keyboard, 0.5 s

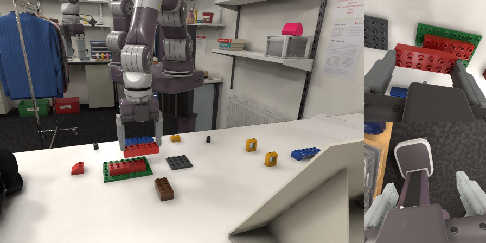R -449 94 1047, 0 100 0, -77 0 64, 94. L -107 283 596, 1 100 0, -94 1 -34, 89. Base. Camera 364, 1 34 94, 100 -3 0

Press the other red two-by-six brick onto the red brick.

L> a29 f8 s20 x11
